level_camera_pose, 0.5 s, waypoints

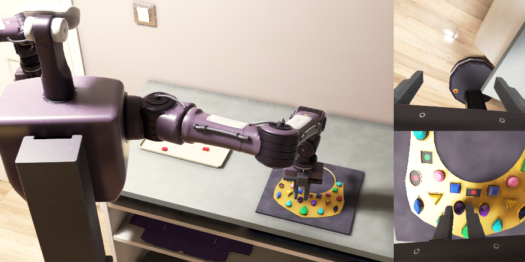R 271 1286 1278, 0 100 0, 98 0 -20, 19. L -542 1120 1567, 0 100 0, 100 0 0, 110. Base. Camera 1320, -2 63 78, 100 3 0
R568822570500600500598500480019 L364780642500600500600500500110 B500500500

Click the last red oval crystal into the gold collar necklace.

R556816577500600500598500481033
